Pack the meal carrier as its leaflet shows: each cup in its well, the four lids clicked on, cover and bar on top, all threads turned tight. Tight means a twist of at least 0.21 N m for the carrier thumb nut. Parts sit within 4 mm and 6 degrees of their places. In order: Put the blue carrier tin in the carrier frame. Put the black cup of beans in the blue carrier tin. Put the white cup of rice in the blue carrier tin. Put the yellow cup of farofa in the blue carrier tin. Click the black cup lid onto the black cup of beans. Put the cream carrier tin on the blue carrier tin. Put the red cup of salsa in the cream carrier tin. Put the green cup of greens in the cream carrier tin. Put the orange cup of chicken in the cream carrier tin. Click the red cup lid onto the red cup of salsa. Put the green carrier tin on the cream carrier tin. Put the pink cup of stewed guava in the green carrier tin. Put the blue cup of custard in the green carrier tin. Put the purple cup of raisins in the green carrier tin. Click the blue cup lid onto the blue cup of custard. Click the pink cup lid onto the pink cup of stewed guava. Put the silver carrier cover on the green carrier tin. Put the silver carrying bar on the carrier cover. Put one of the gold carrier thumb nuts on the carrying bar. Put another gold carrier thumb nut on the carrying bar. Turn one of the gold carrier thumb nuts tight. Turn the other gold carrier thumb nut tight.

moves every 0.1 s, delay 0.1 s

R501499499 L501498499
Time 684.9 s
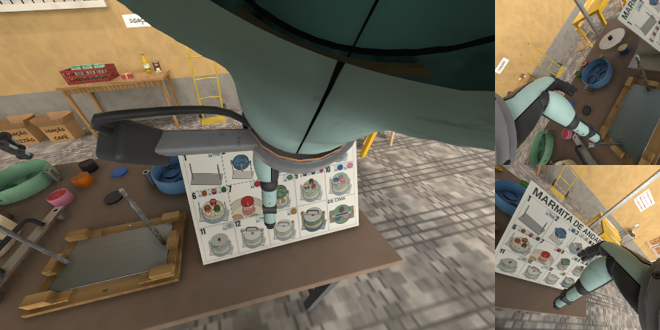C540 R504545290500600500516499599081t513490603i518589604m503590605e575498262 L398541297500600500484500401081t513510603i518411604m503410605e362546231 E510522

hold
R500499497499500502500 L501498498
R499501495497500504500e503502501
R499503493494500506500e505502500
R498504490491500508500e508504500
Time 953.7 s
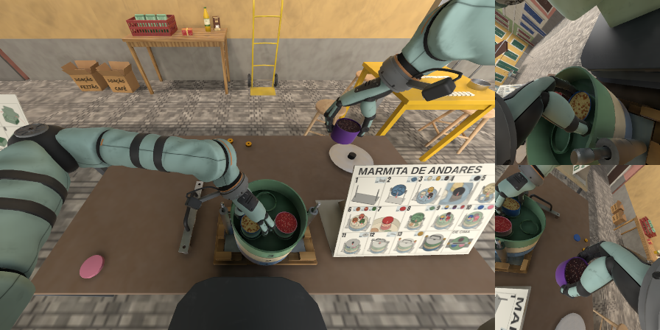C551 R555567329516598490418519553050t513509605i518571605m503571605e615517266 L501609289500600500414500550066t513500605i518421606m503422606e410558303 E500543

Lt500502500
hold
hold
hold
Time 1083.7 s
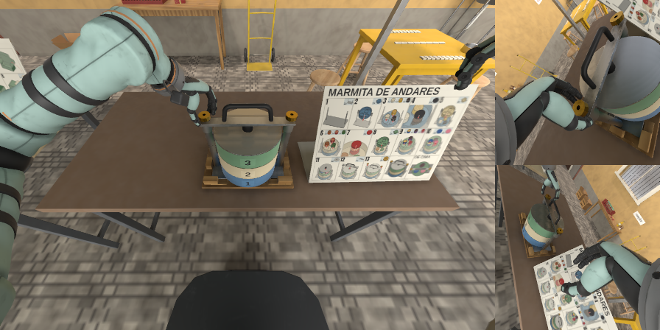C555 R576536303500600500440500580042t513512605i517566605m503567605e624519226 L471573337500600500449500414041t512487605i518434606m503433606e395555291 E500543

R463515511500483501500 Lm500501500
R465513515501483501500 Li499500500
R466511517500483500500
R467511520500482500500
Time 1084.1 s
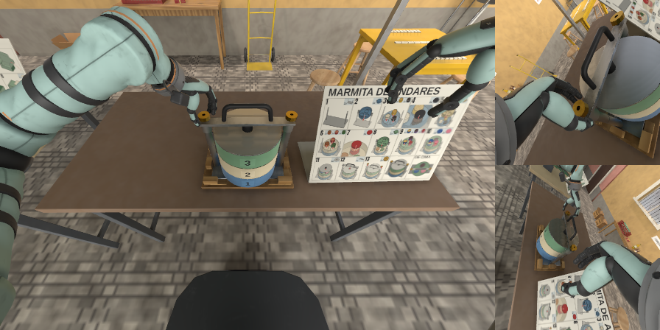C555 R559543308500600500421500561042t513512605i517566605m503567605e626534252 L471573337500600500449500414042t512488605i518434606m504433606e394555291 E500543

R467511523501482500500
R469511526501483500500
R470511528500483501500
R473512527501483501500
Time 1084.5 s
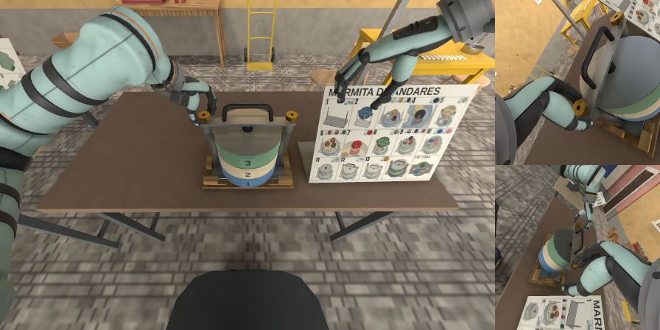C555 R545548318501600500407501538042t513512605i517566605m503567605e617543274 L471573337500600500449500414042t512488605i517434606m504434606e395555291 E500543

R475513524501483500500
R478512521501483500500
R481512519501483501500
R482517518501486501500
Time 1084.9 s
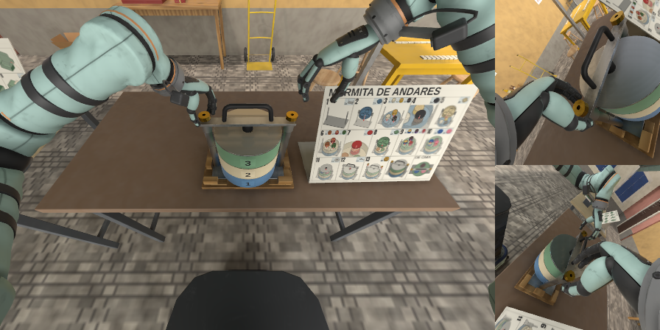C555 R534554329501600499401501512042t513512605i517566605m503567605e603548289 L471573337500600500449500414042t512488605i517434606m504434606e395555290 E500543

R483521517501489500500
R489519511501492500500
R495514504501495500500
R499506500
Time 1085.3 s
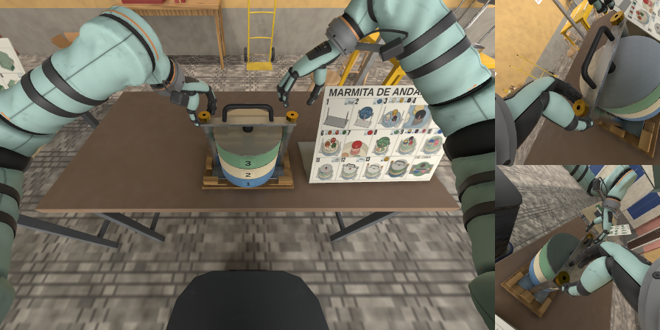C555 R527563337500600500400500493042t513512605i517566605m503567605e594554295 L471573337500600500449500414042t512488605i517434606m504434606e395555290 E500543

hold
hold
R500499499
hold
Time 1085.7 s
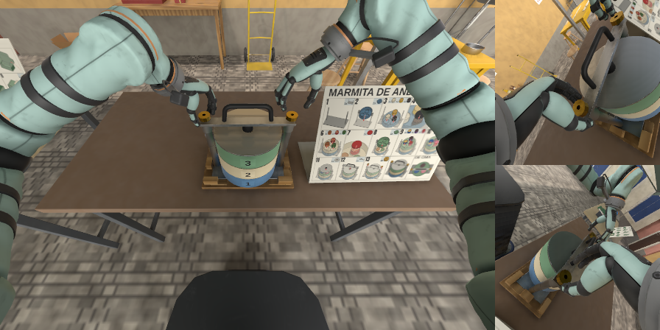C555 R526565337500600500400500492042t513512605i517566605m503567605e593555295 L471573337500600500449500414042t512488605i517434606m504434606e395555290 E500543

hold
R501498499
R502499499
R501499499
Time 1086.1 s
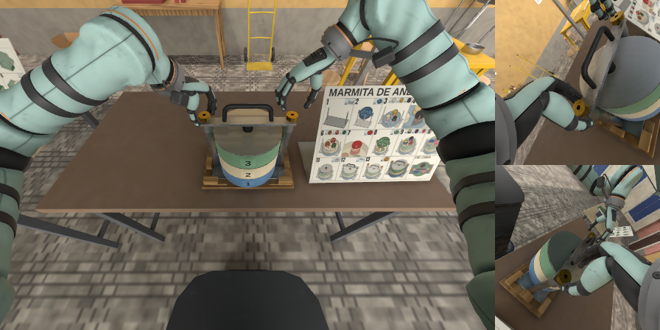C555 R527565337500600500400500492042t513512605i517566605m503567605e593555295 L471573337500600500449500414042t512488605i517434606m504434606e395555290 E500543

hold
hold
R500502499t500503500i500499500m500499500 L499497500t500499500i500501500m500501500
R500507499t500508499i500496499m500498499 L498497501
R500511499t500503500i500498500m500499500
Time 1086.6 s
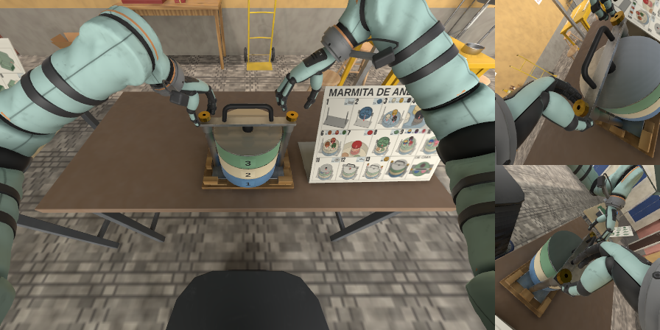C555 R527566337500600500400500492042t513512605i517566605m503567605e594556295 L471573337500600500449500414041t512488605i517434606m504434606e395555290 E500543

R500512499t500499500i501500500m500499500
R500511499e497512501 L500498499
R500508499i500501500
R500504499
